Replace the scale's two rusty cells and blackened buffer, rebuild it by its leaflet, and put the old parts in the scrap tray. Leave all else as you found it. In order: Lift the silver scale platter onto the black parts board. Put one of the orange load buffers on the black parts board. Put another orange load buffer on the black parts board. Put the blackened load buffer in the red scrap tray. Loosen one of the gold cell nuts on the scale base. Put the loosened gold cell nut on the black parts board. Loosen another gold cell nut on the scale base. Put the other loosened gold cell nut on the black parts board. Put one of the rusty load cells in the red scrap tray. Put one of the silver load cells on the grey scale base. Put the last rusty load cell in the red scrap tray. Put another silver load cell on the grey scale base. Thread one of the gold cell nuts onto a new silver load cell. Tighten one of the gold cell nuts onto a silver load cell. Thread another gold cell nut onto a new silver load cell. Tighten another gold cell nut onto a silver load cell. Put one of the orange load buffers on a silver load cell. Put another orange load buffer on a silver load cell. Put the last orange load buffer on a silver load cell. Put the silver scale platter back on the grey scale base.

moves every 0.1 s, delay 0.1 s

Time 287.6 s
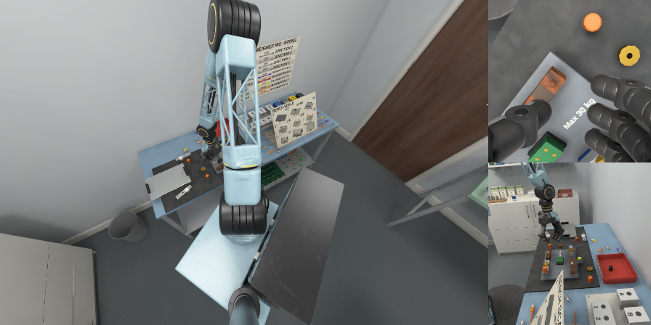C555 R457711405500600500417500555034t500470676i530528678m500528678r470528678e493535380

R527500501500541500500
R525500501500527500500e507497497
R519500501500514500500e510499499
hold
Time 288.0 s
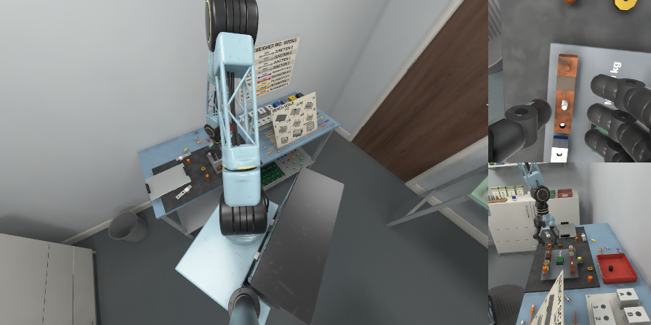C555 R467711406500600500448500585034t500470676i530528678m500528678r470528678e494533378

hold
R499500500
hold
hold
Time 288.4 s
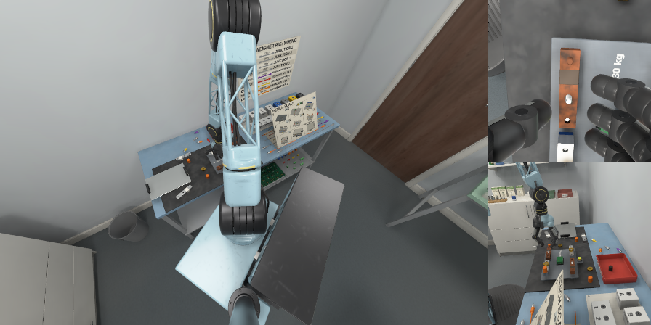C555 R467711406500600500448500585034t500470676i530528678m500528678r470528678e494533378

hold
R501508500
R502516499500499500500
R501526499
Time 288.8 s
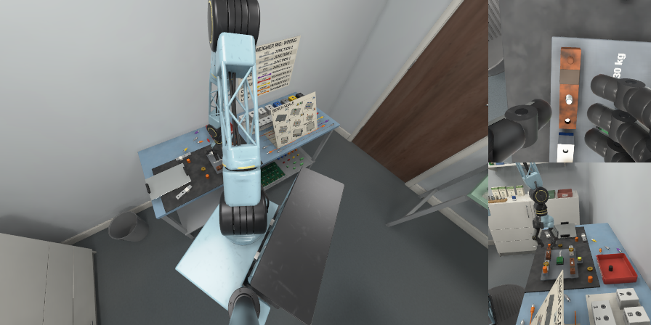C555 R468714406500600500448500585034t500470676i530528678m500528678r470528678e493535380

R500530500500499499500t500501500i500499500m500499500r500499500
R500527500500499499500t500504500i500496500m500496500r500495500
R500518500t500508500i500492500m500492500r500492500
R501508499t500504500i500491500m500496500r500495500
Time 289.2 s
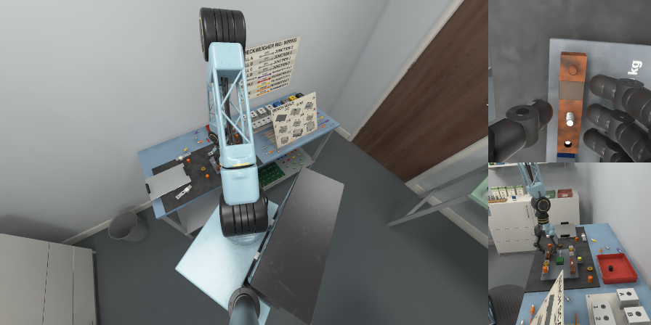C555 R468724405500600500447500585027t500474676i530525678m500524678r470523678e485543386

Rt500504500i500496500m500496500r500495500
Rt500504500i500501500m500501500r500501500
Rr500501500
Rt500504499i500496499m500497499r500496499
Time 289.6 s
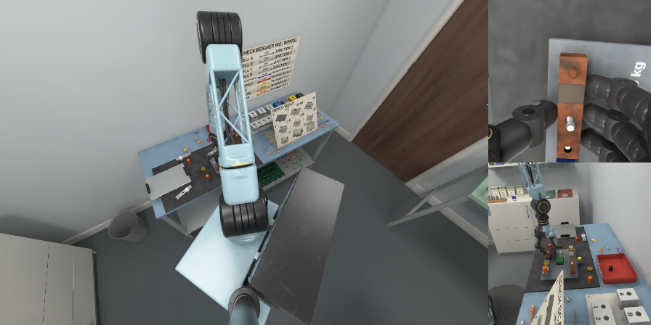C555 R468725405500600500447500585022t500478676i530523678m500523678r470523678e484543387

R499496500t500509496i500491498m500492498r500491497
R499490500t500514494i500488497m500489497r500488497
R500484500i500490497m500491497r500490497
R501482500t500515494i500490497m500491497r500490497
